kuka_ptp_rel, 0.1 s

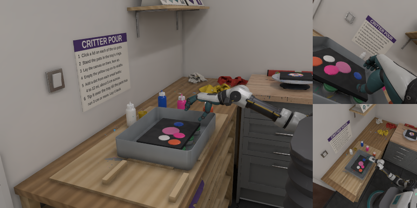R joints 11 14 101 26 -41 -8, 591 -268 138, 54 13 -83, 82 11 56, 60, tips 15 9 125, 21 84 125, 4 84 125, -13 85 122, -28 87 109. Torso joints 445. Base. Camera 75 756 568, 55 -78 -32, -83 -56 -4

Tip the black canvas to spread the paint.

PTP_REL {A1 0.05, A2 -0.43, A3 -0.23, A4 -0.65, A5 0.24, A6 -0.27}
GRIP(60.1)
